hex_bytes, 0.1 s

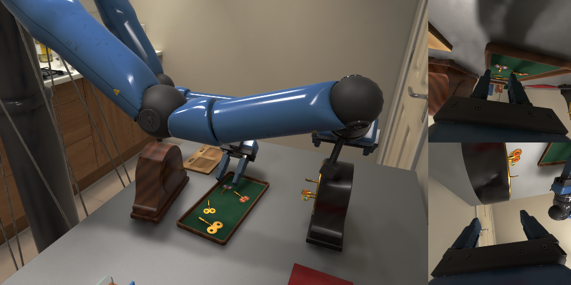R 271 287 589, 30 64 71, -92 0 39, 86. L 39 458 721, -36 63 -69, 89 0 -46, 39. Base. Camera 493, 0 44 90, 100 0 0

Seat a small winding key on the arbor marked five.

80080080080080080014F81D80482580F80D80495D800800800
